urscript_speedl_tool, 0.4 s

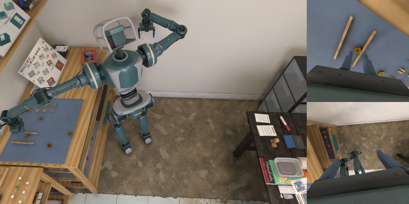R -59 1116 1497, -1 100 1, 99 1 12, 110. L -932 1337 706, 0 100 -1, -21 1 98, 30. Base. Camera 1402, 0 81 59, 100 0 0

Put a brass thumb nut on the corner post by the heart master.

speedl(in_tool([0.000, 0.000, 0.000, 0.00, 0.00, 0.00]), a=5) # right
rq_move(0) # right
speedl(in_tool([0.001, 0.001, 0.026, 0.00, 0.00, -1.58]), a=5) # left
rq_move(185) # left
set_base([0.000, 0.000, 0.000])
